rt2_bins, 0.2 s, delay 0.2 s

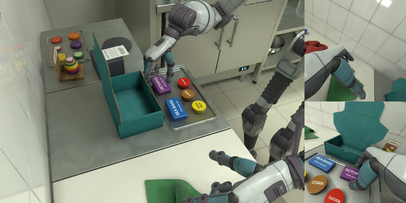R 610 -229 35, 13 29 -95, 98 -16 9, 38, tips 21 18 153, 21 98 155, 8 54 93. L 798 227 168, 34 -77 -54, -91 -41 1, 83, tips 21 14 152, 22 -126 154, 8 -54 93. Base. Camera 1026 397 670, -37 -60 -71, -85 53 -1

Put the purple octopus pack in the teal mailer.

0 128 128 126 128 128 128 178 128 128 128 128 125 128 128 128 128 128 128 128 128 128 128 77 128 128 128 128 128 128 128 128 128 128 128 128
